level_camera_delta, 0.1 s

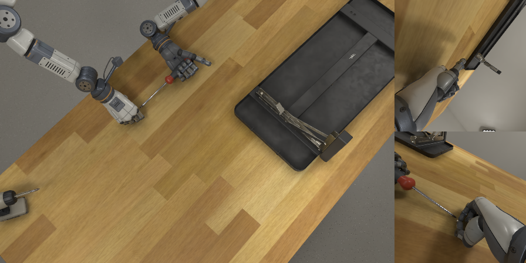R -242 1210 496, 20 96 18, 68 0 -73, 0, tips 18 36 106, 19 52 108, 7 44 73, -10 40 65, -21 39 59. L -41 1113 592, 47 -44 -77, -49 -85 19, 0, tips 66 -95 80, 22 -36 65, 5 -33 66, -12 -32 66, -28 -38 70. Camera 1205, -3 94 33, 100 3 0

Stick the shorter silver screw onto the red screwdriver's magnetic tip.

R499502500500500500500t500504499i501497498m500500498r500500497l500500497 L500500500500500500500t498499500i500497494m500496493r501499496l500499499
